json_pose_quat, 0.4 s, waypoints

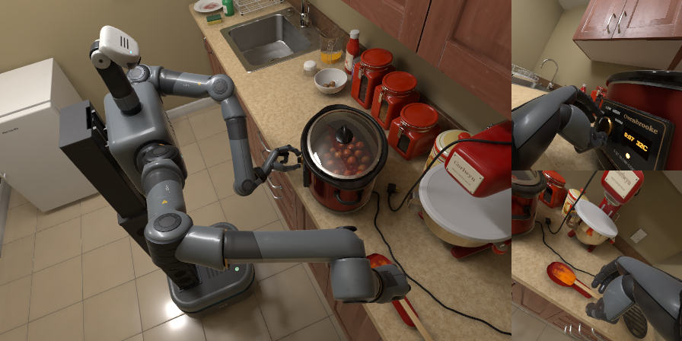R 464 -690 1113, -3 -2 -100, 100 -3 -3, 29, tips 16 24 124, 26 69 124, 6 69 124, -13 40 66. L 511 -147 990, 92 -31 -25, -40 -78 -48, 28, tips 17 -24 124, 26 -69 125, 6 -69 124, -13 -40 67. Camera 201 -859 1904, 13 62 -77, 93 -36 -13
{"right": {"position": [0.464, -0.690, 1.113], "rotation": [0.005, -0.716, -0.698, 0.018], "gripper": 0.029, "thumb": [0.016, 0.024, 0.124], "index": [0.026, 0.069, 0.124], "middle": [0.006, 0.069, 0.124], "ring": [-0.013, 0.040, 0.066]}, "left": {"position": [0.511, -0.147, 0.990], "rotation": [0.060, -0.721, 0.326, -0.608], "gripper": 0.028, "thumb": [0.017, -0.024, 0.124], "index": [0.026, -0.069, 0.125], "middle": [0.006, -0.069, 0.124], "ring": [-0.013, -0.040, 0.067]}}

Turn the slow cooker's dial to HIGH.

{"right": {"position": [0.465, -0.690, 1.113], "thumb": [0.017, 0.024, 0.124]}, "left": {"position": [0.510, -0.147, 0.992], "rotation": [-0.034, -0.755, 0.263, -0.599], "gripper": 0.022, "thumb": [0.017, -0.027, 0.124], "index": [0.025, -0.067, 0.125], "middle": [0.006, -0.067, 0.124], "ring": [-0.013, -0.040, 0.066]}}
